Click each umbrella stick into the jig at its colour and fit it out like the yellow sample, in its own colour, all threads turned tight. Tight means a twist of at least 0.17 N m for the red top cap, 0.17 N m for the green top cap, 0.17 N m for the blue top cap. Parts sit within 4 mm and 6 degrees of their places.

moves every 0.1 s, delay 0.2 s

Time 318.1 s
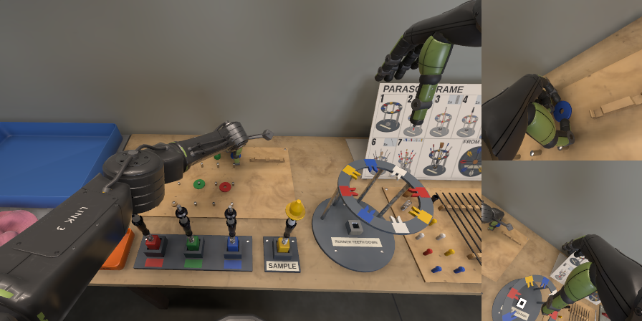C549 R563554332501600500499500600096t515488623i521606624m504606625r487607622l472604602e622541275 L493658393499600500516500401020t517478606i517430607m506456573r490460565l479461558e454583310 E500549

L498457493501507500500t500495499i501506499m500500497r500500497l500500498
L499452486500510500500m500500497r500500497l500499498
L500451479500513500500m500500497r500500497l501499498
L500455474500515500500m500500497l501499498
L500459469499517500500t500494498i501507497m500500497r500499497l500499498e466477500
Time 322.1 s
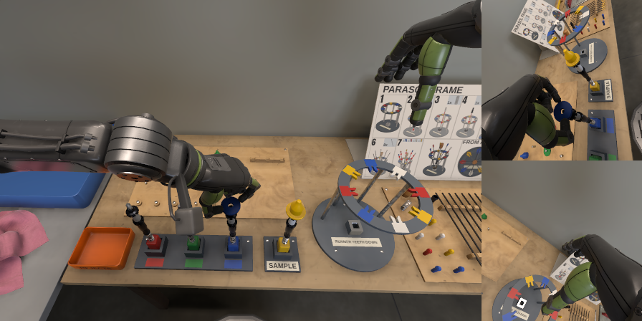C549 R563554333501600500499500600096t515488623i521606624m504606625r487607622l472604602e622541275 L494602309500600500413500451019t517478607i517431608m506456567r490458559l478459554e396556300 E500549

L499505499
L499505499
L499504499
L499502499
hold
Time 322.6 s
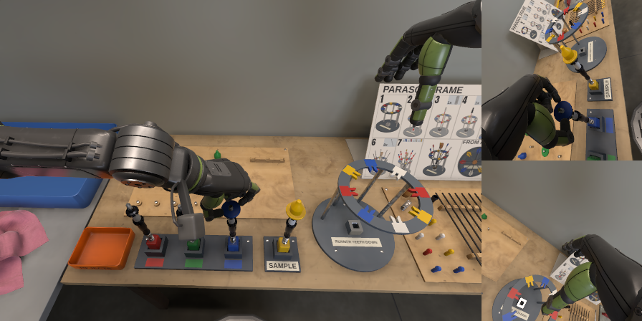C549 R563554333501600500499500600096t515488623i521606624m504606625r487607622l472604602e622541275 L494605309500600500413500451019t517478607i517431608m506456567r490458559l478459554e396558300 E500549

Lt500497499i501505499
Lt500496498i501506498m500499499r500500499l501500499
Lt500497499i500504499l500500499
L500500499500499500500t500499500i500501500m500501500r500500499l500499500
Lt500502500i500498500m500501501r500500501l500500501
L499500499t500504500i500496500r500500501
Lt498506501i499492500m500500501r500500501
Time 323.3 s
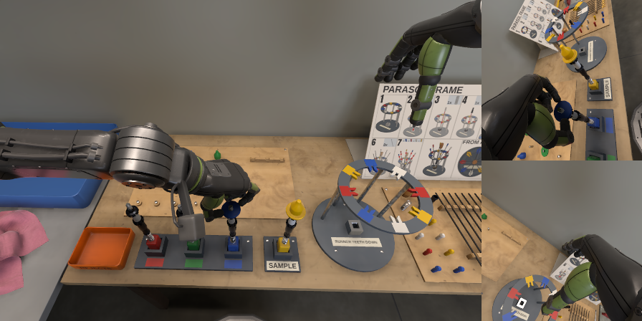C549 R563554333501600500499500600096t515488623i521606624m504606625r487607622l472604602e622541275 L494605309500600500413500451019t517477607i517430608m506456566r490458558l478459553e397559300 E500549

Lt499505500i499494500m500500504r500500502l501501502
Lt500502500m500500505l501502503
Lm500500505r500500502l501501504
Lm500500504r500500502l500501503
L500495499500501500500t500501500i500499500r500500502
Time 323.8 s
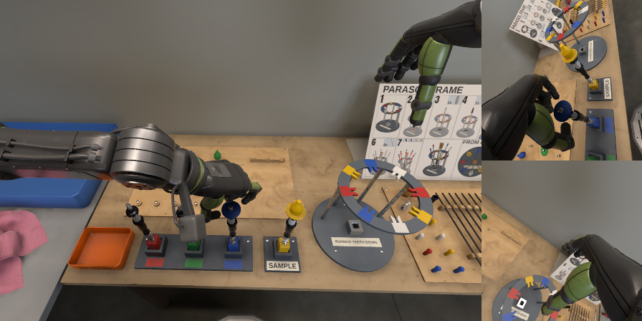C549 R563554333501600500499500600096t515488623i521606624m504606625r487607622l472604602e622541275 L494605309500600500413500451029t516484607i516423608m506457570r490458561l479460556e396559300 E500549

L499484499r500500502l500500501
L499476500r500500502
L497481503
L495494509r500501501
L490511520499500499500r500501501
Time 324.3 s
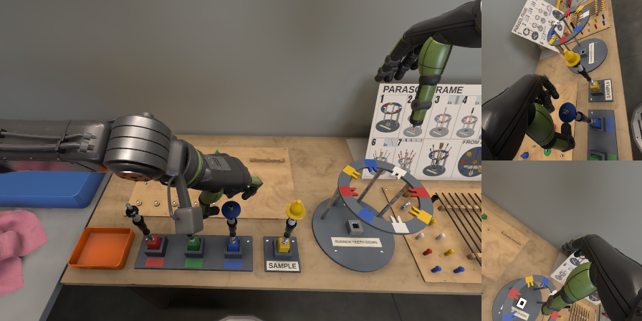C549 R563554333501600500499500600096t515488623i521606624m504606625r487607622l472604602e622541275 L494600309500600500413500451030t516484607i516422608m506457574r490459564l478461559e396556300 E500549

L486525529
L483532534499500499500
L482533535r500500501e492513492
L482533534
L483533534500500500500
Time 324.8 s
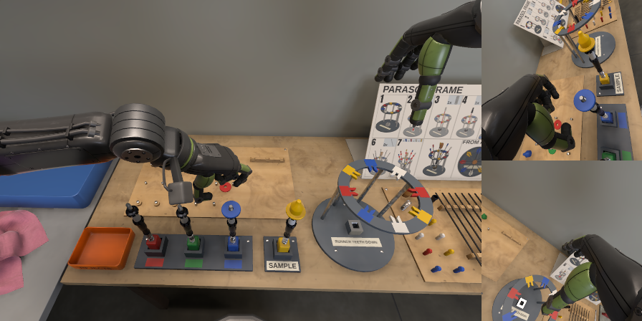C549 R563554333501600500499500600096t515488623i521606624m504606625r487607622l472604602e623541275 L489607321501600498412500452030t516485607i516422608m506457574r490460565l478461559e392561296 E500549

L483533534
L482532534
L481532534
L480533532
L479535528503500501500
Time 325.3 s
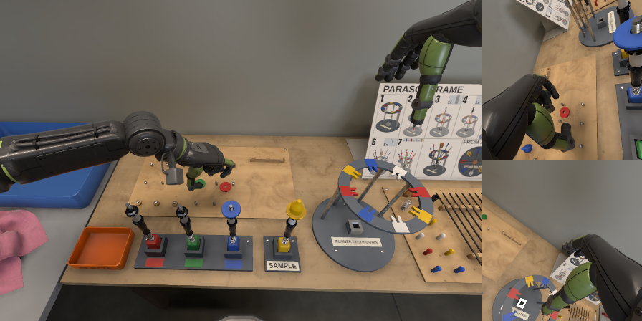C549 R563554333501600500499500600096t515488623i521606624m504606625r487607622l472604602e622541275 L479625340501600497412499452030t516485607i516422608m506457574r490460566l478461559e392567294 E500549

L478536526
L480537526
L483535525e514517505
L489528518e513513505
L494518510
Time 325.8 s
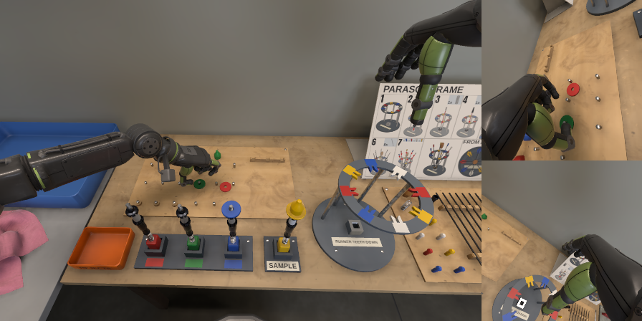C549 R563554333501600500499500600096t515488623i521606624m504606625r487607622l472604602e623541275 L468645356500600499412500452030t516485607i516422608m506457574r490460566l478461559e395577295 E500549

L497508504
hold
hold
L500499499
L500500499t500499500i500501500
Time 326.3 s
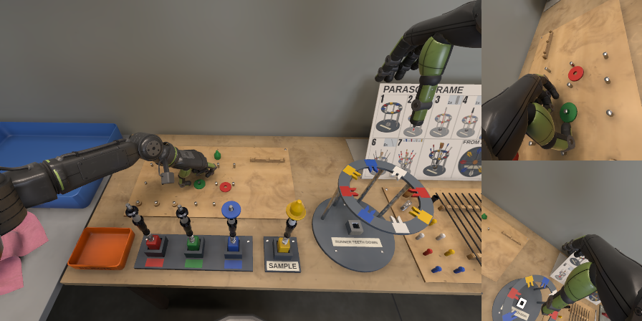C549 R563554333501600500499500600096t515488623i521606624m504606625r487607622l472604602e623541275 L465654361500600499412500452030t516485607i516422608m506457574r490460566l478461559e399581296 E500549

L500504499t500497500i500503499m500500499r500500499
L501507498501499500500t500499500i500501500m500499500r500501500
L501509498t500499499i500501500
L500508498t501495499i501505500m500500501
L500505499
